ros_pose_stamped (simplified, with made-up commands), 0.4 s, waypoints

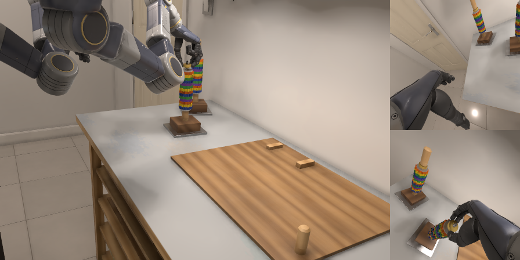R 641 -200 254, 0 0 -100, 75 -66 0, 26, tips 14 27 124, 24 68 125, 6 69 126, -9 40 60, -21 40 55. L 489 164 239, 0 0 -100, -100 0 0, 96, tips 15 12 123, 21 -106 124, 4 -106 125, -13 -107 122, -28 -104 102. Base. Camera -504 -727 501, 86 36 -37, 40 -91 5
right_pose: {position: {x: 0.6413, y: -0.1999, z: 0.2543}, orientation: {x: 0.911, y: 0.412, z: 0.000, w: 0.002}}
right_gripper: {position: 0.0261}
right_thumb: {thumb_x: 0.0142, thumb_y: 0.0269, thumb_z: 0.1245}
right_index: {index_x: 0.0241, index_y: 0.0676, index_z: 0.1252}
right_middle: {middle_x: 0.0061, middle_y: 0.0686, middle_z: 0.1258}
right_ring: {ring_x: -0.0095, ring_y: 0.0399, ring_z: 0.0604}
right_little: {little_x: -0.0213, little_y: 0.0400, little_z: 0.0549}
left_pose: {position: {x: 0.4894, y: 0.1639, z: 0.2394}, orientation: {x: 0.707, y: -0.707, z: -0.002, w: 0.001}}
left_gripper: {position: 0.0960}
left_thumb: {thumb_x: 0.0151, thumb_y: 0.0120, thumb_z: 0.1231}
left_index: {index_x: 0.0211, index_y: -0.1057, index_z: 0.1242}
left_middle: {middle_x: 0.0040, middle_y: -0.1062, middle_z: 0.1253}
left_ring: {ring_x: -0.0125, ring_y: -0.1069, ring_z: 0.1215}
left_little: {little_x: -0.0281, little_y: -0.1044, little_z: 0.1022}
base: {forward: 0.0000, left: 0.0000, turn_left: 0.000}

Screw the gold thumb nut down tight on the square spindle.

right_pose: {position: {x: 0.6389, y: -0.2024, z: 0.2537}, orientation: {x: 0.692, y: 0.722, z: 0.000, w: 0.001}}
right_gripper: {position: 0.0354}
right_thumb: {thumb_x: 0.0145, thumb_y: 0.0222, thumb_z: 0.1244}
right_index: {index_x: 0.0241, index_y: 0.0715, index_z: 0.1252}
right_middle: {middle_x: 0.0061, middle_y: 0.0719, middle_z: 0.1258}
right_ring: {ring_x: -0.0095, ring_y: 0.0400, ring_z: 0.0625}
right_little: {little_x: -0.0213, little_y: 0.0400, little_z: 0.0570}
left_pose: {position: {x: 0.4889, y: 0.1630, z: 0.2399}, orientation: {x: 0.707, y: -0.707, z: -0.001, w: 0.000}}
base: {forward: -0.0002, left: -0.0001, turn_left: 0.000}
